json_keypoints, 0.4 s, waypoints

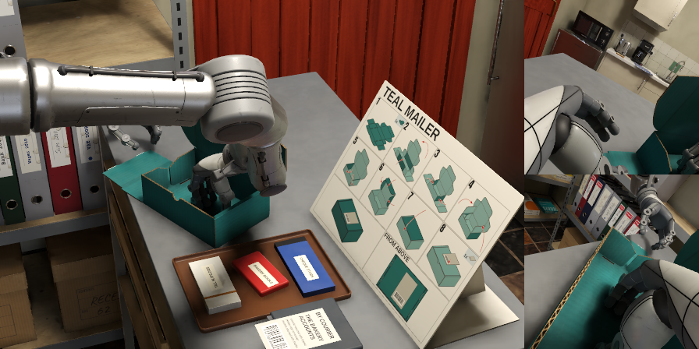R 620 -84 878, 0 0 -100, -1 100 0, 46, tips 14 20 134, 26 83 135, 7 82 135, -11 83 132. L 637 168 923, 5 -91 -42, -100 -4 -4, 40, tips 14 -23 134, 25 -79 135, 6 -79 135, -11 -79 131. Base. Camera -217 -1164 1864, 56 62 -55, 74 -67 0
{"right": {"points": [620.2, -83.7, 998.2, 620.1, -117.0, 878.3, 619.8, -50.8, 878.1], "thumb": [13.6, 19.8, 133.7], "index": [25.6, 82.8, 135.0], "middle": [6.6, 81.7, 134.7], "ring": [-11.1, 83.5, 131.6]}, "left": {"points": [631.6, 276.9, 973.6, 607.2, 167.1, 922.0, 667.4, 169.2, 924.2], "thumb": [14.0, -22.7, 134.0], "index": [25.0, -79.0, 135.1], "middle": [6.3, -79.4, 135.1], "ring": [-11.2, -79.5, 131.3]}, "base": [0.0, 0.0, 0.000]}

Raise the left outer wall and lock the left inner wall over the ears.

{"right": {"points": [619.8, -85.5, 989.8, 619.9, -119.3, 869.8, 619.7, -52.3, 869.7], "thumb": [13.6, 19.1, 133.8], "index": [24.6, 82.2, 135.1], "middle": [6.6, 81.6, 135.5], "ring": [-11.1, 83.7, 131.6]}, "left": {"points": [596.5, 294.1, 994.4, 576.2, 200.4, 916.1, 630.3, 188.3, 939.8], "thumb": [13.8, -22.6, 134.0], "index": [25.1, -78.7, 135.0], "middle": [6.3, -79.0, 135.1], "ring": [-11.2, -79.2, 131.6]}, "base": [0.1, -0.1, 0.000]}
